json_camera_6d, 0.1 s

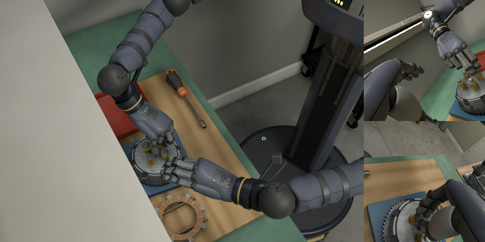R -60 43 1187, 0 57 82, 89 37 -26, 6, tips 16 36 124, 23 56 124, 5 58 126, -10 41 57, -22 41 52. L 15 131 1044, -56 23 80, 71 62 32, 96, tips 15 12 123, 21 -106 124, 4 -106 125, -13 -107 122, -28 -104 102. Base. Camera 1117, 0 -57 -82
{"right": {"position": [-0.060, 0.043, 1.187], "rotation": [0.450, -0.736, 0.506, 0.893, 0.371, -0.255], "gripper": 0.006, "thumb": [0.016, 0.036, 0.124], "index": [0.023, 0.056, 0.124], "middle": [0.005, 0.058, 0.126], "ring": [-0.010, 0.041, 0.057], "little": [-0.022, 0.041, 0.052]}, "left": {"position": [0.015, 0.131, 1.044], "rotation": [0.419, -0.750, 0.512, 0.714, 0.621, 0.324], "gripper": 0.096, "thumb": [0.015, 0.012, 0.123], "index": [0.021, -0.106, 0.124], "middle": [0.004, -0.106, 0.125], "ring": [-0.013, -0.107, 0.122], "little": [-0.028, -0.104, 0.102]}, "base": [0.000, 0.000, 0.000]}

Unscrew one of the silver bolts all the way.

{"right": {"position": [-0.059, 0.043, 1.187], "rotation": [0.800, -0.495, 0.339, 0.600, 0.659, -0.454], "gripper": 0.012, "thumb": [0.016, 0.033, 0.124], "index": [0.024, 0.059, 0.124], "middle": [0.006, 0.060, 0.125], "ring": [-0.010, 0.041, 0.057], "little": [-0.022, 0.041, 0.052]}, "left": {"position": [0.015, 0.130, 1.044], "rotation": [0.419, -0.749, 0.513, 0.714, 0.621, 0.324], "gripper": 0.096, "thumb": [0.015, 0.012, 0.123], "index": [0.021, -0.106, 0.124], "middle": [0.004, -0.106, 0.125], "ring": [-0.013, -0.107, 0.122], "little": [-0.028, -0.104, 0.102]}, "base": [0.000, 0.000, 0.000]}
